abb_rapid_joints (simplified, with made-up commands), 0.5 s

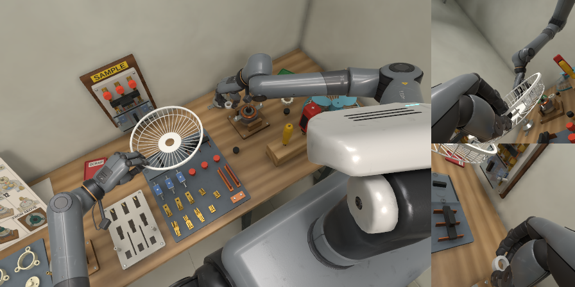R joints 44 62 -58 110 56 -49 24, 595 -148 150, -1 -1 -100, 81 58 -1, 20, tips 16 28 123, 25 65 124, 6 65 124, -13 42 57. L joints -3 55 4 113 127 -58 -69, 491 209 230, 24 -64 -73, -25 68 -69, 0, tips 17 -42 123, 24 -54 124, 6 -51 124, -14 -43 57. Torso joints 720. Base. Camera 58 140 928, 47 -18 -87, -50 -86 -9
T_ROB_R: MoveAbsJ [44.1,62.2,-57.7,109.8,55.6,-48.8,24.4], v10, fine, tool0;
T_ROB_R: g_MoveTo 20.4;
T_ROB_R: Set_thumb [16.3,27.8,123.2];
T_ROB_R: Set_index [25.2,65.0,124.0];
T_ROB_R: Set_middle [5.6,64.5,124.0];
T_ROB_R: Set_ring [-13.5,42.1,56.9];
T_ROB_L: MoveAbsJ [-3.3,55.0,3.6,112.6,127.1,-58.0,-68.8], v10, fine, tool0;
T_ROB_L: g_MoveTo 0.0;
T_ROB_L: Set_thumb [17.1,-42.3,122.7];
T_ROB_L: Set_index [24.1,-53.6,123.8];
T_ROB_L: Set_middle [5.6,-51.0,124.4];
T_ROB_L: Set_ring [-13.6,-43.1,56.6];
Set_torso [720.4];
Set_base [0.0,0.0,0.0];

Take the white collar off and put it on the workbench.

T_ROB_R: MoveAbsJ [51.1,40.4,-64.9,81.5,54.6,-42.4,17.1], v300, fine, tool0;
T_ROB_R: g_MoveTo 5.6;
T_ROB_R: Set_thumb [17.5,36.4,121.0];
T_ROB_R: Set_index [25.3,60.8,122.9];
T_ROB_R: Set_middle [5.6,60.0,122.3];
T_ROB_R: Set_ring [-13.3,41.3,57.4];
T_ROB_L: MoveAbsJ [-3.4,54.8,3.6,112.4,127.3,-58.1,-69.1], v10, fine, tool0;
T_ROB_L: g_MoveTo 0.6;
T_ROB_L: Set_thumb [26.5,-88.3,90.7];
T_ROB_L: Set_index [21.1,-21.8,102.0];
T_ROB_L: Set_middle [5.6,-24.0,103.4];
T_ROB_L: Set_ring [-13.5,-43.2,56.7];
Set_torso [721.9];
